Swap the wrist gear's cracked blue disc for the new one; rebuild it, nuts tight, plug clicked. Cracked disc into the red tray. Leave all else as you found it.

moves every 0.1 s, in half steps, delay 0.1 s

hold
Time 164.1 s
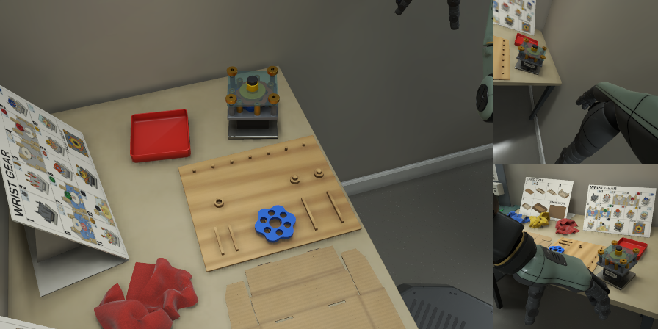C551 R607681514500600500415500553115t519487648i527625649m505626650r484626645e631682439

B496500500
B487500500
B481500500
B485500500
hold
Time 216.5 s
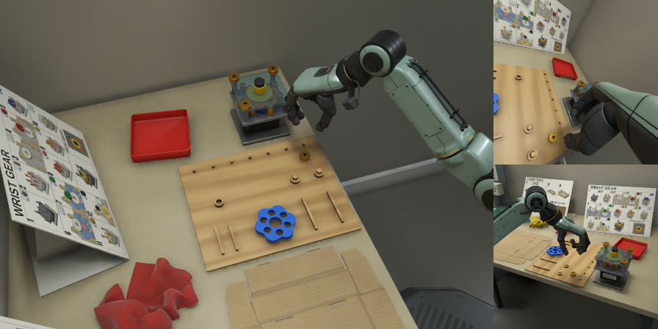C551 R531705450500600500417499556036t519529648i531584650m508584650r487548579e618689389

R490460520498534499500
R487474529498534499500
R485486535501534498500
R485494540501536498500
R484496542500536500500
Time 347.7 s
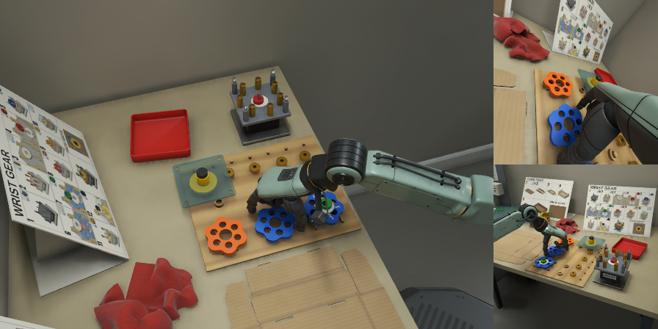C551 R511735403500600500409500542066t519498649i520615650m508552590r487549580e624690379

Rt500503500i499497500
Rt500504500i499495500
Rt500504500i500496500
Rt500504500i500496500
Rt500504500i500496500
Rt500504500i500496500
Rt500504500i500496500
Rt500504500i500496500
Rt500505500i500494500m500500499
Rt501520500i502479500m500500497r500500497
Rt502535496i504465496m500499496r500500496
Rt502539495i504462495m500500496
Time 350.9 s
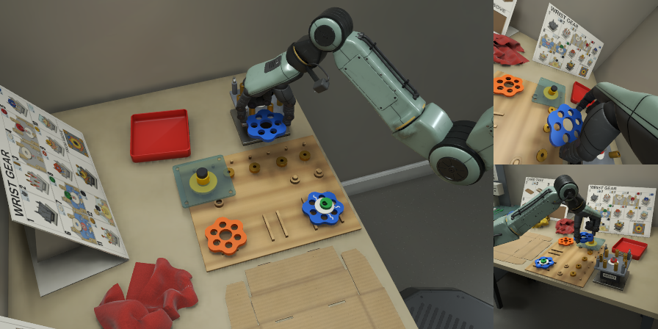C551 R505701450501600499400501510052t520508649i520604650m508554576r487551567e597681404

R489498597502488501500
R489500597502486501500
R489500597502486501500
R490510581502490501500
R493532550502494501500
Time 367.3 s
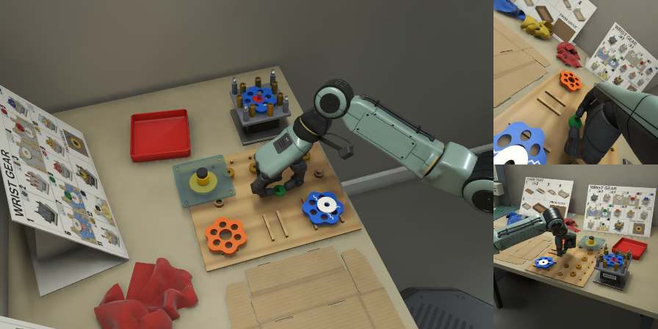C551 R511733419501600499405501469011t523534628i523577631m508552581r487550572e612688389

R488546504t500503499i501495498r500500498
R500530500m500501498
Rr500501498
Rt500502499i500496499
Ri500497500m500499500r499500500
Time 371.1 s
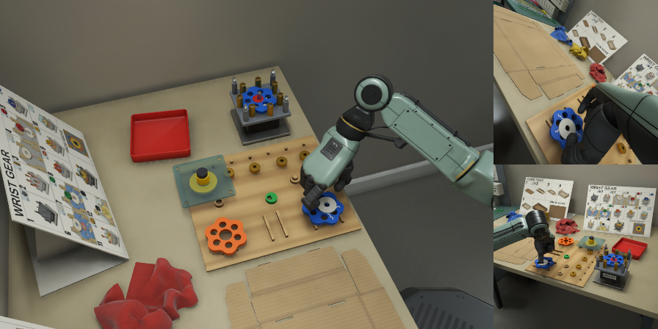C551 R539730411500600500423500437030t522522629i522590630m508553589r486548580e625690382

R502534501
R500524500
R500516500
hold
hold
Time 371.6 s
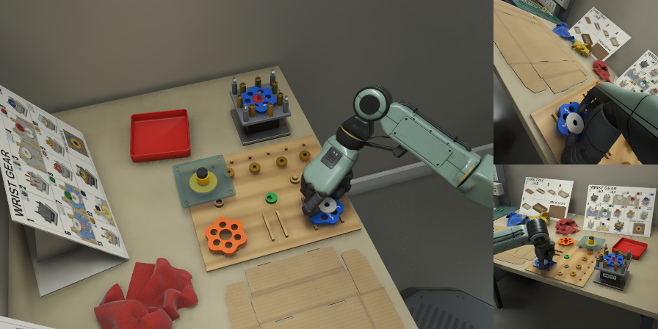C551 R540736412500600500423500437030t522522629i522590630m508553589r486548580e626690381

Rt500502500i500498501
Rt500505500i501495501
hold
Rt500504500i501495500
Rt500504500i500495500
Ri499500500
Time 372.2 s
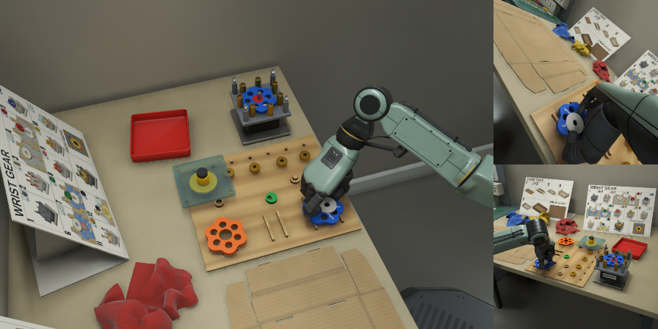C551 R540736412500600500422500437023t522527629i523586630m508553589r486548580e626690381

Rt500499500i500500501
Rt500500499i500498500r500500499
Rt500501499i500496499m500500496r500500497
Rt500502499r500500496
Rt501503499i501495499m500500496
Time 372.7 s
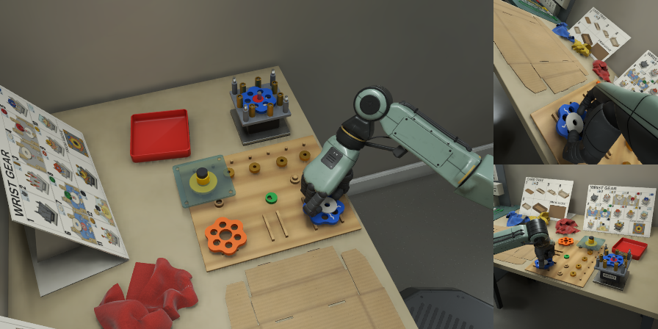C551 R540736412500600500422500437021t522528628i523584630m508553587r486548578e626690381

Rt501504499m500500496r500500497
Rm500500496r500500497
Rt500503499i500497500m500500496r500500497
Rm500500496r500501497
hold
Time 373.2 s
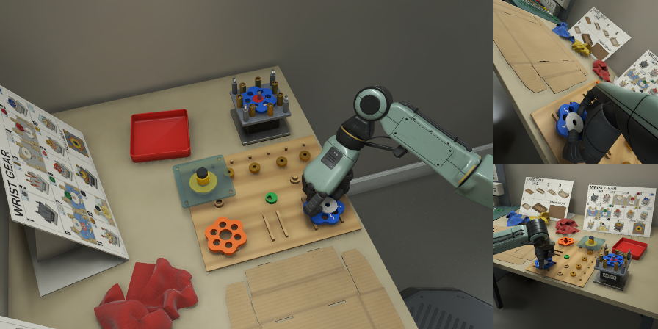C551 R540736412500600500422500437021t522528629i523584630m508553581r486548573e626690381

Rt500503499i500496499r500501498
Rm500501499r500501498
R501504498500500500500
hold
Rm500500499r500501499
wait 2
R500486500m500500499r500501498
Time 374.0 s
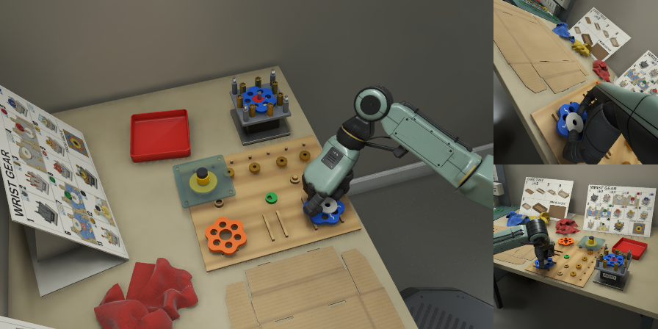C551 R540736412500600500423500437021t522528629i523584630m508554577r486551569e626690381

R500466500500502500500
R500440500500504500500t500502499i500497500r500500499
R500422500500506500500t500501499i500498500m500500502r500499502
R500416500500508500500m500499504r500498504
R498416503498508499500
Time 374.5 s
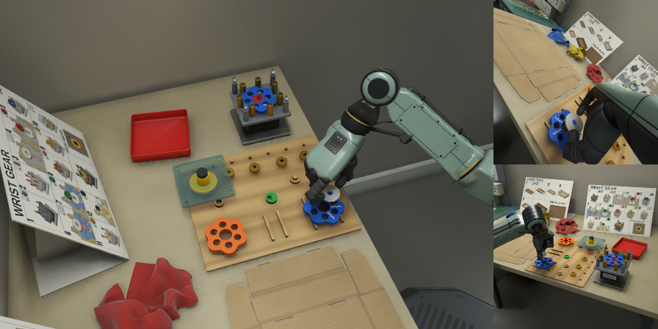C551 R540722412499600500420500440021t522529628i523584631m508554578r486551568e625690382

R491420518498510499500t500502500i500497499
R481430538498512499500i501496499m500500499
R467458564498514499500t500503499r500501499
R454484585501518498500m500501498r500501498
R451496594501518498500i500496498m500501498r500501497
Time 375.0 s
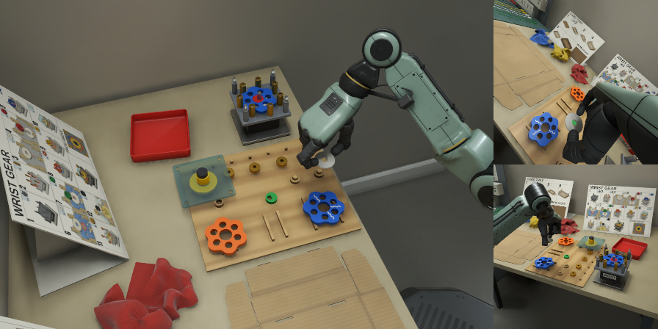C551 R535705422500600500414500450020t522529629i523583631m508553579r486550571e616689390

R453500595500516500500t500505499i500494498m500501497
R451500594502518501500
R451500594502518501500
R451500594502518501500
R452500597502518501500
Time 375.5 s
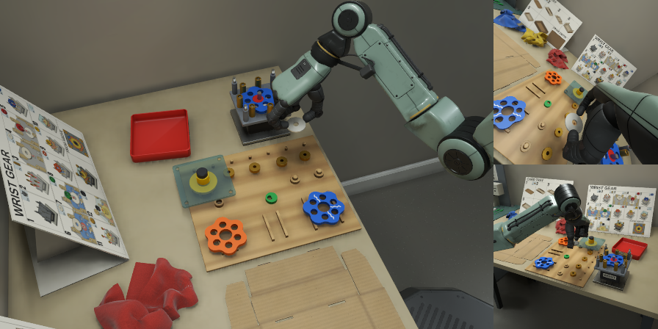C551 R521705448501600499407500464021t522528629i523583631m508554576r486551568e603682406

R451500594503518502500
R451500594503518502500
R451500594503516502500
R453504591503516502500
R465522568503514502500
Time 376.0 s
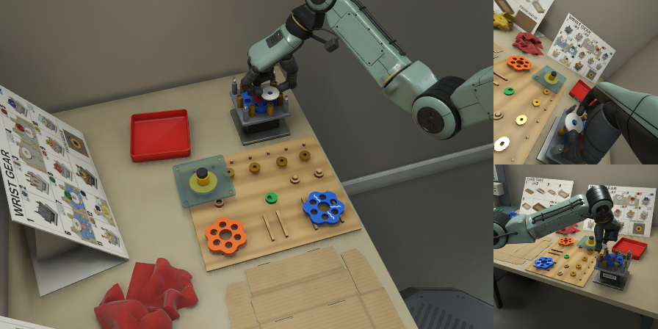C551 R508705475501600499402500480021t522528629i523583631m508554576r486551568e592671422

R479538541503508502500
R489534521503504502500
R495518511
R500510504502502501500
R500504500
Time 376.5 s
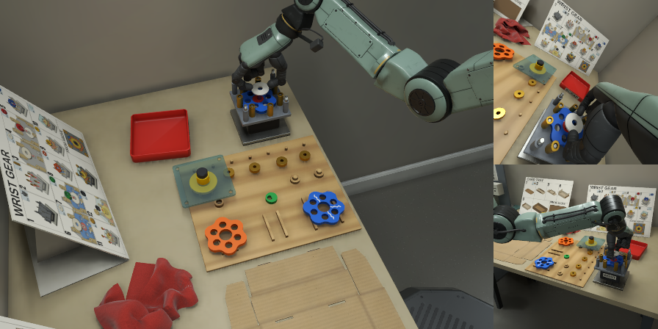C551 R503711484500600500401500486021t522528629i523583631m508554576r486551568e588665428

hold
hold
hold
R498508503494500506500
R497516505489500510500
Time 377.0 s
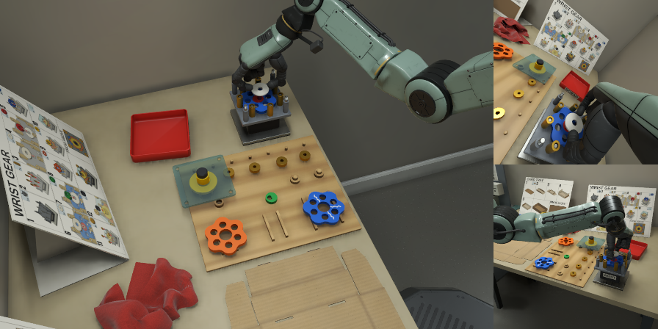C551 R503712483499600499401499486021t522528629i523583631m508554576r486551568e588666428

R500514504490500508500
R499508502
R500504500500498500500
R499502497500494500500
R499502497500498500500
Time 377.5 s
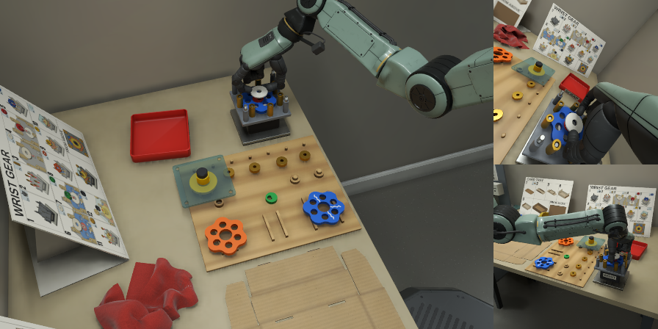C551 R502715484495600494401494485021t522528629i523583631m508554576r486551568e589664430

R501502498500502500500
R503502499500506500500i501495498
R503502499500508500500
R502502501t501504499i501496499m500500501
R501502503500500500500t500503499i500497499m500499503r500500502
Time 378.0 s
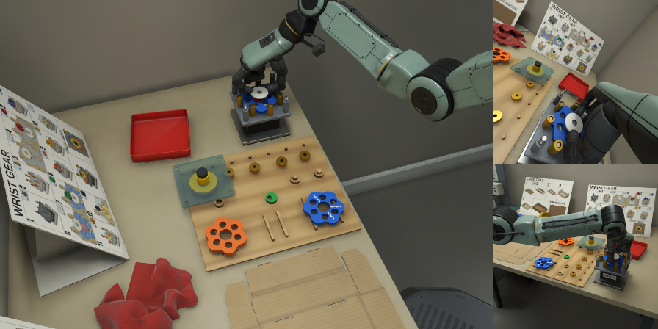C551 R503715484495600494401494488021t522528629i523583631m508554576r486551568e589666429

R499502502500494500500m500499504r500499503
R499500502500492500500m500499504r500499504
R497500501
R497500501500498500500
R498502499500502500500
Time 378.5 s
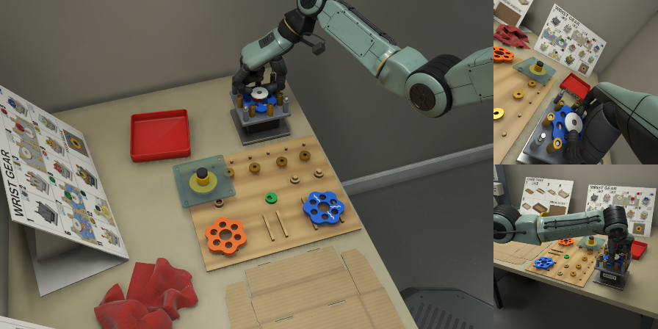C551 R503715484495600494401494484020t522528629i523583631m508553581r486550572e589664431

R499502497500506500500
R499502497
R500504500500500500500
hold
R500504500
